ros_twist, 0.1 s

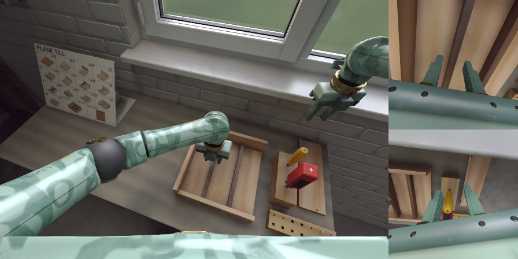R 469 -391 260, 0 0 -100, 0 -100 0, 38. L 404 -71 88, 1 -6 -100, -31 -95 5, 38. Base. Head 0 55. Camera 109 -1 703, 57 0 -82, 0 -100 0

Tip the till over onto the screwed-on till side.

right_twist: {linear: {x: 0.000, y: 0.000, z: 0.000}, angular: {x: 0.00, y: 0.00, z: 0.00}}
right_gripper: {position: 0.038}
left_twist: {linear: {x: -0.002, y: -0.010, z: -0.007}, angular: {x: 0.06, y: 0.01, z: -0.08}}
left_gripper: {position: 0.038}
cmd_vel: {linear: {x: 0.000, y: 0.000}, angular: {z: 0.00}}
head: {pan: 0.00, tilt: 0.00}
